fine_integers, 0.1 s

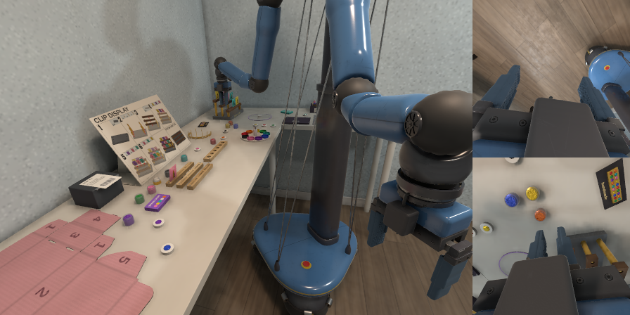R 211 -584 144, 0 -1 -100, 73 -68 0, 20. L 307 677 146, 0 0 -100, 0 -100 0, 94. Base. Camera 626 856 473, -28 -86 -43, -94 34 -7
21114,-58424,14372,28746,12537,-7,2005,30715,67656,14624,-31409,-1,8,9400,0,0,0

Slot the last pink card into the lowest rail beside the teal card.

24170,-54039,14051,28684,12659,-4,2306,30723,67660,14616,-31417,-1,4,9400,-9,-1,0
